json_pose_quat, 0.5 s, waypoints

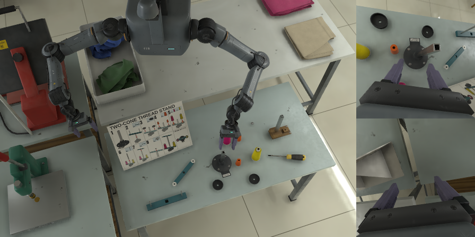R 484 -388 174, 17 28 -94, 27 -94 -23, 94. L 518 376 112, 53 -10 -84, 10 -98 18, 61. Base. Camera 1384 242 1899, -50 -7 -86, -6 100 -4
{"right": {"position": [0.484, -0.388, 0.174], "rotation": [0.131, -0.978, -0.122, -0.104], "gripper": 0.094}, "left": {"position": [0.518, 0.376, 0.112], "rotation": [0.076, 0.957, 0.074, 0.271], "gripper": 0.061}, "base": [0.000, 0.000, 0.000]}

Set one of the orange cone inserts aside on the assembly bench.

{"left": {"position": [0.542, 0.442, 0.084], "rotation": [-0.003, 0.935, 0.046, 0.352], "gripper": 0.046}}
